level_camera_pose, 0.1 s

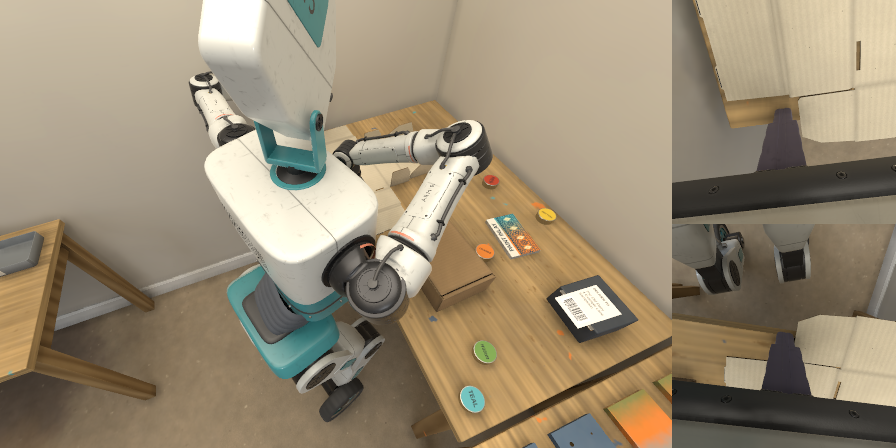R 2 782 605, 1 100 -3, -35 4 94, 0. L -141 782 988, -1 100 3, 35 3 -94, 0. Base. Camera 794, -4 80 60, 100 6 0
R501696401501600497465504594000 L465696497499600503535503406000 B500500500

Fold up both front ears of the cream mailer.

R500696402501600496465504594000 L466696494499600503535503406000
